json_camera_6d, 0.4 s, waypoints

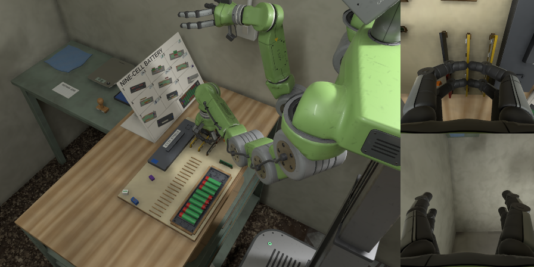R -15 -403 1123, -84 -26 48, -52 64 -56, 126, tips 18 -74 147, 18 74 147, -18 74 147, -18 -74 147. L 28 23 1443, 0 67 75, -85 -39 35, 0, tips 18 8 131, 18 -7 131, -18 -7 131, -18 8 131. Base. Camera 1120, 0 -67 -75
{"right": {"position": [-0.015, -0.403, 1.123], "rotation": [0.157, 0.722, 0.674, -0.522, 0.640, -0.564], "gripper": 0.126, "thumb": [0.018, -0.074, 0.147], "index": [0.018, 0.074, 0.147], "middle": [-0.018, 0.074, 0.147], "ring": [-0.018, -0.074, 0.147]}, "left": {"position": [0.028, 0.023, 1.443], "rotation": [-0.521, 0.638, -0.567, -0.853, -0.388, 0.347], "gripper": 0.000, "thumb": [0.018, 0.008, 0.131], "index": [0.018, -0.007, 0.131], "middle": [-0.018, -0.007, 0.131], "ring": [-0.018, 0.008, 0.131]}, "base": [0.000, 0.000, 0.000]}

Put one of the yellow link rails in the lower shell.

{"right": {"position": [-0.015, -0.403, 1.123], "rotation": [0.158, 0.721, 0.674, -0.522, 0.640, -0.563], "gripper": 0.126, "thumb": [0.018, -0.074, 0.147], "index": [0.018, 0.074, 0.147], "middle": [-0.018, 0.074, 0.147], "ring": [-0.018, -0.074, 0.147]}, "left": {"position": [0.028, 0.006, 1.424], "rotation": [-0.522, 0.632, -0.573, -0.853, -0.388, 0.349], "gripper": 0.000, "thumb": [0.018, 0.003, 0.127], "index": [0.018, 0.001, 0.125], "middle": [-0.018, 0.002, 0.125], "ring": [-0.018, -0.002, 0.125]}, "base": [0.000, 0.000, 0.000]}
